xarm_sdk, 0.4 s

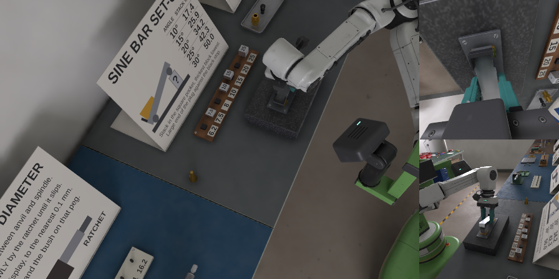R 763 23 92, 6 -34 -94, 98 17 0, 33. Camera 455 697 1175, 32 -33 -89, -81 -58 -7
arm.set_servo_cartesian([763.1, 22.5, 92.0, 179.9, 19.9, 100.0])
arm.set_gripper_position(299)

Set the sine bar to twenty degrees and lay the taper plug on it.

arm.set_servo_cartesian([763.0, 23.3, 94.4, 179.9, 20.0, 100.0])
arm.set_gripper_position(413)
